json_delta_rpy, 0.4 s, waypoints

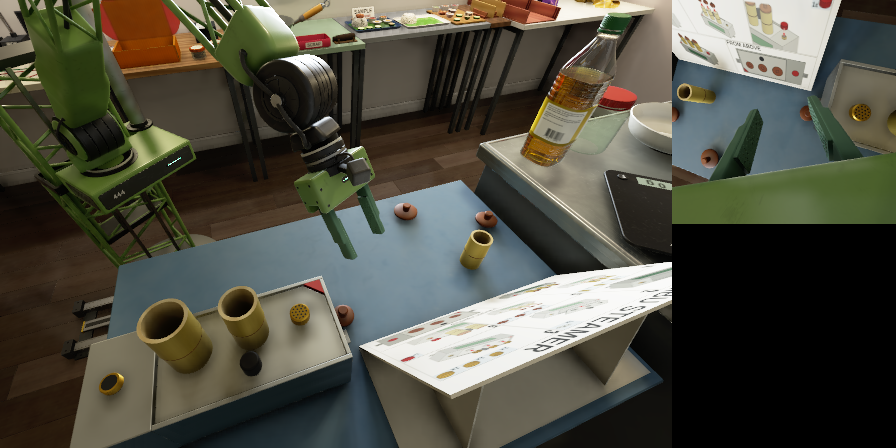R 1008 -27 1129, 53 -10 -84, -19 -98 0, 60. Base. Camera 1141 -322 1508, -37 58 -72, 85 53 -1

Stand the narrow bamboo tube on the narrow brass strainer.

{"arm": {"position": {"x": 74.2, "y": 127.7, "z": -38.8}, "rotation": {"roll": -0.2, "pitch": -1.0, "yaw": 10.0}}}
